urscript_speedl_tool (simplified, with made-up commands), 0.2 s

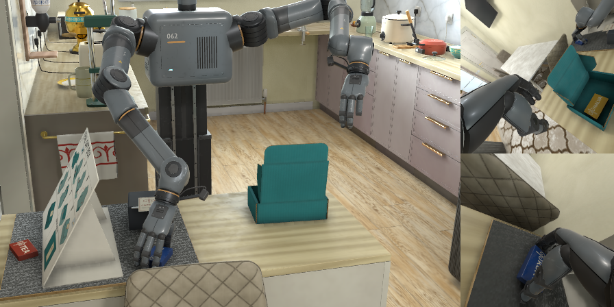R -184 783 1381, -13 99 4, -29 0 -96, 96, tips 16 -10 123, 29 102 125, 6 105 125, -18 104 121. L 345 511 1698, 1 100 -1, 28 0 96, 43, tips 17 -17 124, 26 -77 124, 6 -77 125, -13 -40 67. Base. Camera 1686, 0 34 94, 100 0 0

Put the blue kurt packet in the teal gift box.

right: speedl(in_tool([0.000, 0.000, 0.000, 0.00, 0.00, 0.00]), a=5)
right: rq_move(0)
right: set_thumb([0.000, 0.000, 0.000])
right: set_index([0.000, 0.005, 0.000])
right: set_middle([0.000, 0.000, 0.000])
right: set_ring([0.000, 0.000, 0.000])
left: speedl(in_tool([0.000, 0.000, 0.000, 0.00, 0.00, 0.00]), a=5)
left: rq_move(140)
left: set_thumb([0.000, 0.000, 0.000])
left: set_index([0.000, 0.000, 0.000])
left: set_middle([0.000, 0.000, 0.000])
left: set_ring([0.000, 0.000, 0.000])
set_base([0.000, 0.000, 0.00])
